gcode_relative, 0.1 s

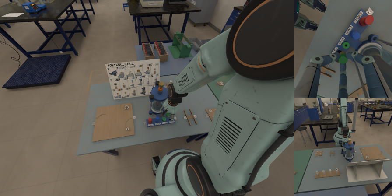R 301 11 112, -1 0 -100, 100 9 -1, 19, tips 0 -17 146, 15 9 146, -15 9 146. Base. Camera 41 199 718, 56 -9 -82, -16 -99 0

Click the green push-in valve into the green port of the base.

G91 G1 X0.7 Y2.1 Z-8.6 A0.0 B0.0 C0.0 S3.8
